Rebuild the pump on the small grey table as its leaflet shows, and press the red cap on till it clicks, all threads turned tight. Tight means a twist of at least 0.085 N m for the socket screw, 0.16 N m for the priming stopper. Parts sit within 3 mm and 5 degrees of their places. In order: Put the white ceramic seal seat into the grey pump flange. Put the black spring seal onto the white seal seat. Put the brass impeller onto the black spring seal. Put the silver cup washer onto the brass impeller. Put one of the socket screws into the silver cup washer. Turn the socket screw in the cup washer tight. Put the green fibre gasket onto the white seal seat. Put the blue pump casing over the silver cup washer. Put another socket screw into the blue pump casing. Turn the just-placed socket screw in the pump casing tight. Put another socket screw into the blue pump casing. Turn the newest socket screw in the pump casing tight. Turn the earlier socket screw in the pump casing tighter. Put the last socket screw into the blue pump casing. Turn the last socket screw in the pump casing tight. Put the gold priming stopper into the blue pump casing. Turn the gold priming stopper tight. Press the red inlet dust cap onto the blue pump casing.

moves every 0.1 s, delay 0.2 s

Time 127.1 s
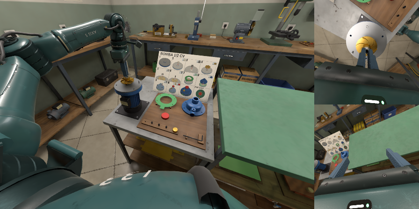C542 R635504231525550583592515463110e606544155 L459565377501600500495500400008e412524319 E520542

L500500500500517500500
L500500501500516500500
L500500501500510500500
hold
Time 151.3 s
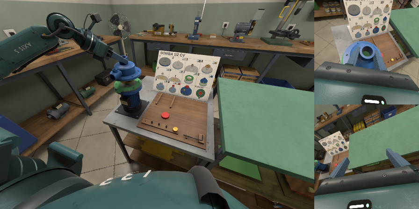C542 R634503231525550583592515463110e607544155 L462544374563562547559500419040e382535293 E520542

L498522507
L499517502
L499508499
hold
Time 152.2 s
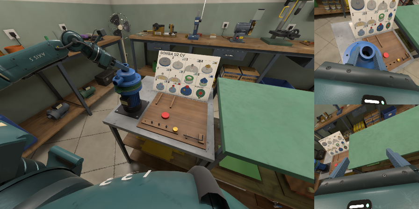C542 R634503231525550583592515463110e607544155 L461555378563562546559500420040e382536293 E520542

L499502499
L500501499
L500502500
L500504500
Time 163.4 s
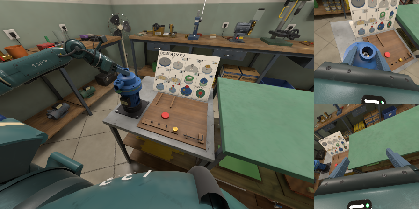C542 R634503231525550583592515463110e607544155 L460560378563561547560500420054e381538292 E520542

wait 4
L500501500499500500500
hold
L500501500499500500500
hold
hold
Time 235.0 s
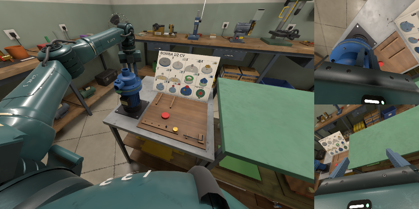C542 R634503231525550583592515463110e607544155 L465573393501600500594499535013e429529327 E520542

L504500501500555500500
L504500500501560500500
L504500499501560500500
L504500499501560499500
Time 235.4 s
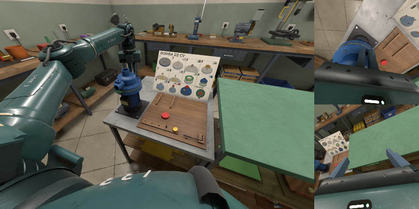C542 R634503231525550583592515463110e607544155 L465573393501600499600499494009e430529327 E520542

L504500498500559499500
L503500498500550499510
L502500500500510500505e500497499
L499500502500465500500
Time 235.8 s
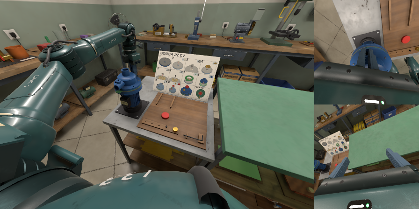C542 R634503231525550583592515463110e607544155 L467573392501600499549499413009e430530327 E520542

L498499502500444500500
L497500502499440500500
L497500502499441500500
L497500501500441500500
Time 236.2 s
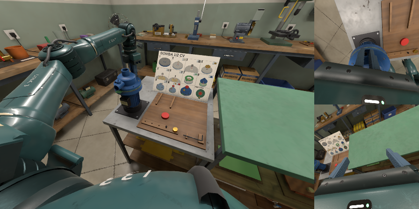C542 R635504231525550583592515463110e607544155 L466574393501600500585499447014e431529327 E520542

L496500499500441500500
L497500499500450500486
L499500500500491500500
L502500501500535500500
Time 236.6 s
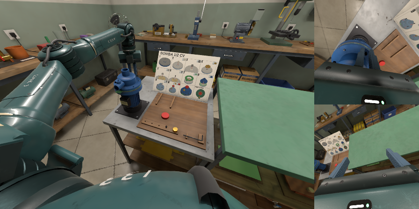C542 R634504231525550583592515463110e607544155 L465574393501600500595499531014e429529327 E520542

L504500501500555500500
L504500500501559500500
L504500499501559500500
L504500498501559500500
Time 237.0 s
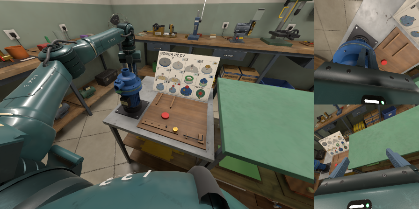C542 R635504231525550583592515463110e607544155 L465574393501600499599499483008e430529327 E520542

L504500498500559499500
L503500498500551499510
L502500500500509500505
L499501501500465500500
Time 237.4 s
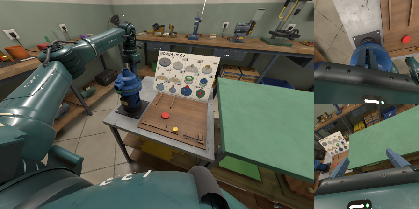C542 R635504231525550583592515463110e607544155 L467574392501600500549499413008e430530327 E520542

L497501502499445500500e501497499
L496500502499441500500
L497499502500440500500
L497500501500441500500
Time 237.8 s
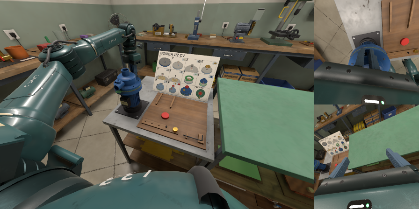C542 R634503231525550583592515463110e607544155 L466574393501600499584499446013e431528327 E520542

L497500500499441500500
L497500499499449500486
L499500499500491500500
L502500500501535500500
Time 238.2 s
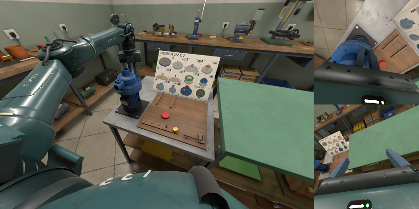C542 R634503231525550583592515463110e607544155 L465573393501600500598499522013e430528327 E520542

L504500500501555500500
L504500500500559500500
L504500499500559500500
L504500498501559499500
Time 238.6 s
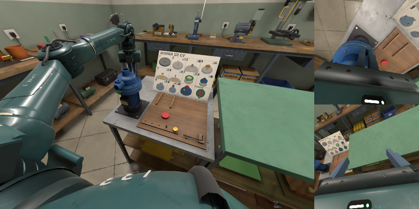C542 R634503231525550583592515463110e607544155 L465573393501600500598499483009e430529327 E520542

L504500498501559499500
L503500497500551500510
L501500499500510500505
L500500502499466499500
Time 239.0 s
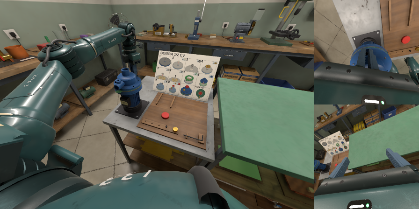C542 R634503231525550583592515463110e607544155 L467573393501600500557499418009e430529327 E520542

L497500503499445499500
L497501502499441500500
L497500501500441501500e499497500
L497500501500440501500
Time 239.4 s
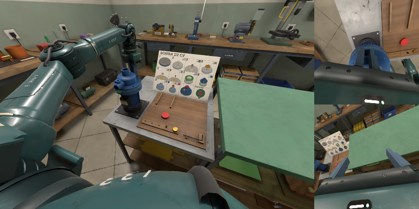C542 R634503231525550583592515463110e607544155 L466573393501600499584498446014e430529327 E520542

L496500500500441500500
L497500499499449500486
L499500500500490500500
L502500501501535500500
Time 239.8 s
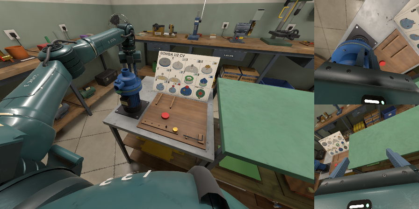C542 R635504231525550583592515463110e607544155 L465574393501600500595499531014e429529327 E520542

L504500501501556500500
L504500500500559500500
L504500499500559500500
L504500499501559499500
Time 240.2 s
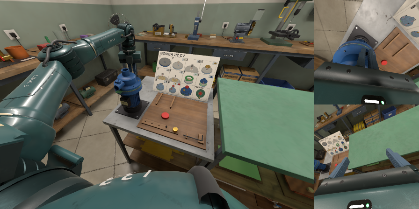C542 R634504231525550583592515463110e607544155 L465574393501600500598499482009e430529327 E520542

L504500498501559499500
L503500498500551499510
L502500500500509500505
L499500501500464500500
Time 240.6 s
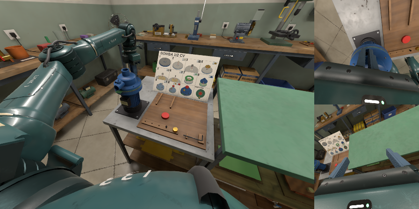C542 R635504231525550583592515463110e607544155 L467574392501600500548499413009e430530327 E520542

L497500502499445500500
L497500502499441500500e502497500
L497501501500441500500
L497500501500441500500
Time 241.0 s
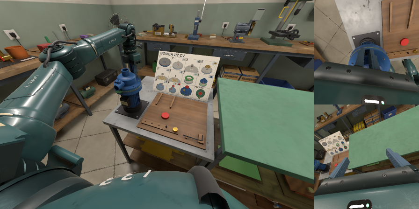C542 R634504231525550583592515463110e607544155 L466574393501600499584499446014e431529327 E520542

L496500500499441500500
L497500499499449500486
L499500500500491500500
L502500501501535500500
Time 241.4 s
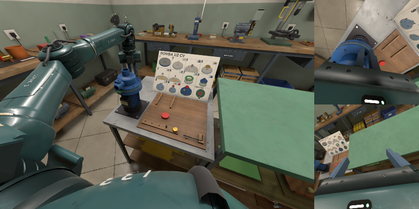C542 R634504231525550583592515463110e607544155 L465574393501600499595499531014e429529327 E520542

L504500501501556500500
L504500500501559500500
L504500499501559500500
L504500499500559500500
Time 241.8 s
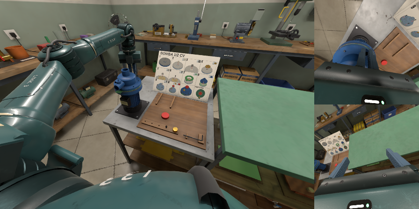C542 R634504231525550583592515463110e607544155 L465574393501600500598499482009e430529327 E520542

L504500498500559499500
L503499498501555499500
L503499498500534499500
L502499499500512499500
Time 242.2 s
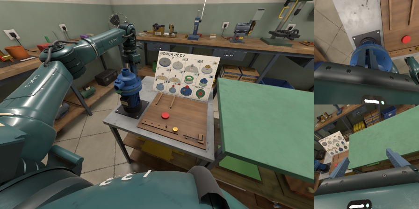C542 R634504231525550583592515463110e607544155 L466574392501600499557499418009e430530327 E520542

hold
hold
L501500501500475500510
L500500502500450500505
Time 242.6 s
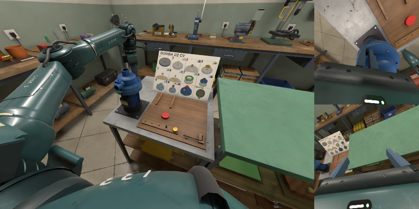C542 R635504231525550583592515463110e607544155 L467574392501600500530499405008e430530327 E520542

L499500503500442500500
L497500503500441499500e500496500
L496500501499441500500
L496499500499440500500
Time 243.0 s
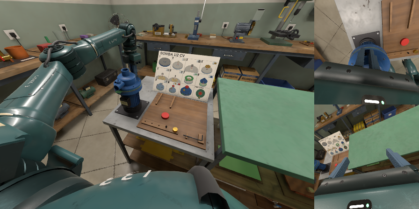C542 R635504231525550583592515463110e607544155 L466574393501600500578499437013e430530327 E520542

L497500500500441500500
L497501500500449500486
L499500500500491500500
L502500500500535500500
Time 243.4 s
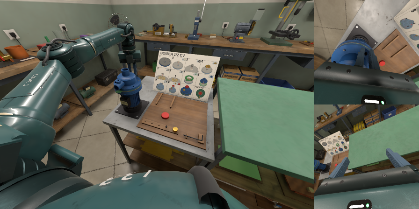C542 R635503231525550583592515463110e607544155 L465574393501600500595499531013e429529327 E520542

L504500500500555500500
L504500500500559500500
L504500499501559500500
L504500498501560499500
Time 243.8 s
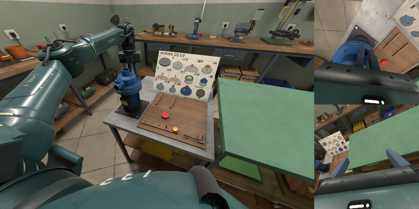C542 R634503231525550583592515463110e607544155 L465574393501600499599499483009e431529327 E520542

L504500498501560499500
L503500498501550499505
L502500499500509499500
L499500502499465500500
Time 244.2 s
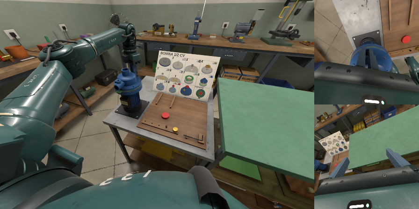C542 R634503231525550583592515463110e607544155 L467574392501600500549499413009e430529327 E520542

L497500503499445500500
L497500502500442500500
L497500501500441500500
L497500501499440500500
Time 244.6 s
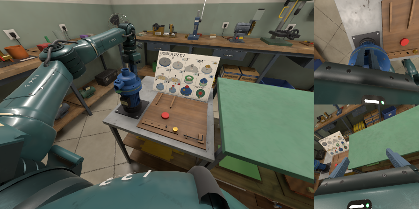C542 R634503231525550583592515463110e607544155 L466574393501600499584499446014e430529327 E520542

L496500500499441500500e498495499
L497500499499449500486e497496499
L499500499500491500500
L502501500500536500500
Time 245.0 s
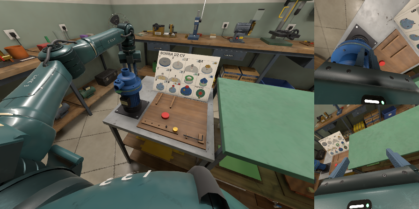C542 R634503231525550583592515463110e607544155 L465574393501600500595499531014e429528327 E520542

L504501500501556500500
L504501500501559500500
L504501499501559500500
L504501498500559500500
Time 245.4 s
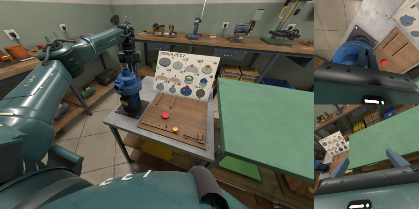C542 R635504231525550583592515463110e607544155 L465574393501600500598499482009e430529327 E520542

L503501497500559500500
L503501497500551499510
L501501499500510499505
L499501502500465500500
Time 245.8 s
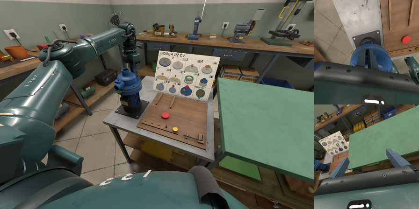C542 R634504231525550583592515463110e607544155 L467574392501600500549499413009e430529327 E520542

L498500503500444500500
L498500502499441500500
L497499502499441500500
L497500501500441500500
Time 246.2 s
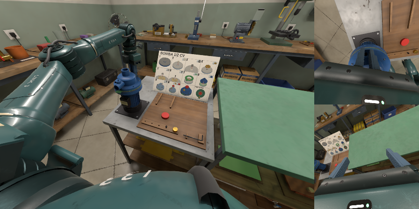C542 R634504231525550583592515463110e607544155 L466574393501600500578499437014e430529327 E520542

L496500500500441500500
L496500499499450500486
L499500500500491500500
L503500500500535500500
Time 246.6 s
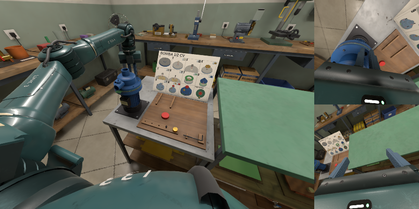C542 R635504231525550583592515463110e607544155 L465574393501600500595499531014e429530327 E520542

L504500500500555500500
L504500500501559500500e502496500
L504500499501560500500
L504500498501559500500
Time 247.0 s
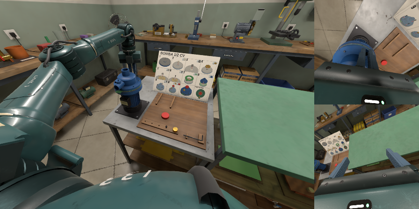C542 R634503231525550583592515463110e607544155 L465574393501600499598499482008e430529327 E520542

L503500497500559499500
L503500497500551499510
L501500499500509500505
L499500502499464500500
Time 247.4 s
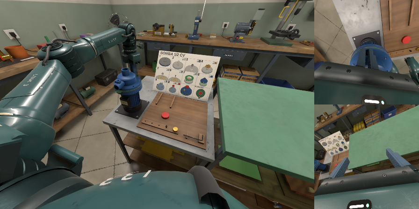C542 R634503231525550583592515463110e607544155 L467574392501600500557499418008e430529327 E520542

L497500503499444500500
L497500502500441500500
L497500501500441500500
L496500501499441500500
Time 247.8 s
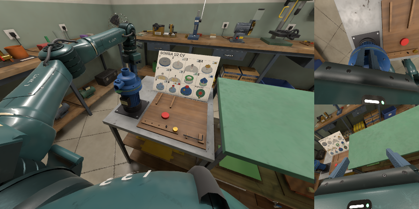C542 R634503231525550583592515463110e607544155 L466574393501600499584499446013e430529327 E520542

L496500500499440500500
L497500499500448500486
L499500500500491500500
L502500501500535500500
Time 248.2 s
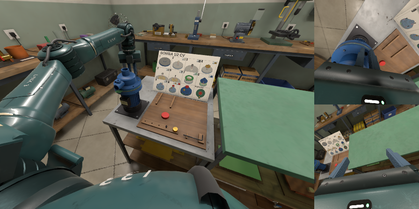C542 R634503231525550583592515463110e607544155 L465574393501600499598499522013e430529327 E520542

L504500501501555500500
L504500500501559500500
L504500499501559500500
L504500499501560500500
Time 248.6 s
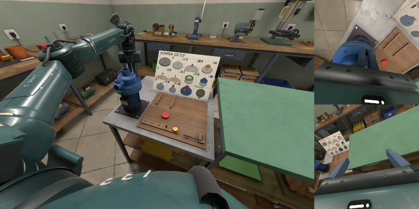C542 R635503231525550583592515463110e607544155 L465574393501600500599499483009e430529327 E520542

L504500498500558499500
L503500498500551499510
L502500499500509499505
L499500501500464500500e500496500
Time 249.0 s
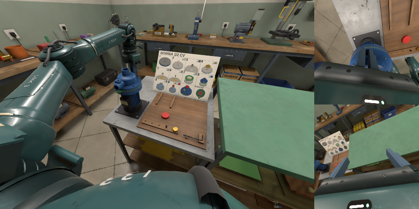C542 R635503231525550583592515463110e607544155 L467574392501600499549499413009e430529327 E520542

L497500503499444500500
L497500503499441500500
L497501501499441500500
L497500500500440500500
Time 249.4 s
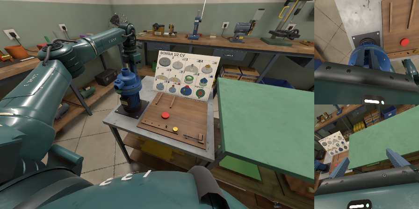C542 R634503231525550583592515463110e607544155 L466574393501600499584499446014e430529327 E520542

L496500500500442501500
L497500499499449500486
L499500500500490500500
L502500500500535500500
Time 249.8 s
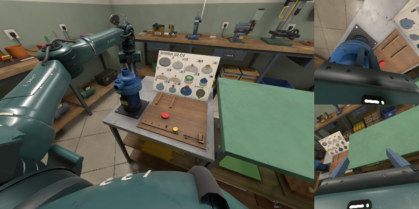C542 R634503231525550583592515463110e607544155 L465574393501600500598499522014e430529327 E520542

L504500500500556500500
L504500500501560500500
L504500499501560500500
L504500498501559500500
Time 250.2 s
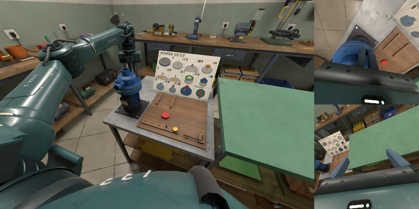C542 R634503231525550583592515463110e607544155 L465574393501600499599499483009e430529327 E520542

L504500498500558499500
L503500497500555499500
L502500498500534499500
L502500499500512499500
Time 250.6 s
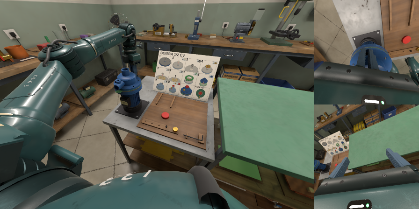C542 R635503231525550583592515463110e607544155 L467574392501600500548499413009e430529327 E520542

hold
hold
L501500501500475500510
L500500502500450500505
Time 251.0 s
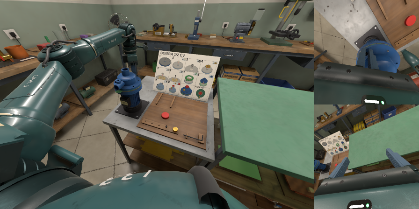C542 R634503231525550583592515463110e607544155 L467574392501600500530500405009e430529327 E520542

L498500503499442500500
L497500503499441499500
L497500501500441500500e498496499
L496500500500441500500
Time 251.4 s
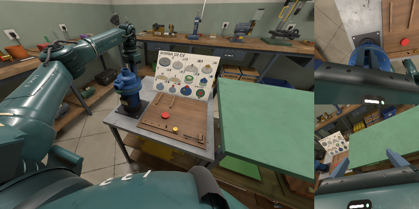C542 R634503231525550583592515463110e607544155 L466574393501600499584499446014e431529327 E520542

L496500500500441500500
L496501500499449500486
L499500500499490500500
L503500500500535500500
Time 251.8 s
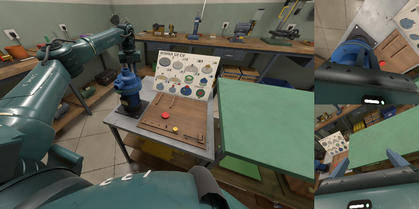C542 R635503231525550583592515463110e607544155 L465574393501600500595499531013e429529327 E520542

L504500500501555500500
L504500500501560500500
L504500499501560500500
L504500498500559500500
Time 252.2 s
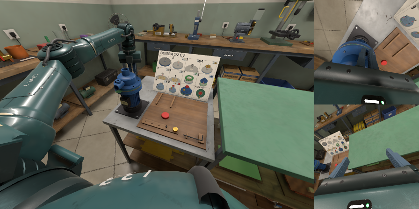C542 R634503231525550583592515463110e607544155 L465574393501600500598499483009e430529327 E520542

L503500497500559499500
L503500497500550499510
L501500499500509499505
L499500502500465500500
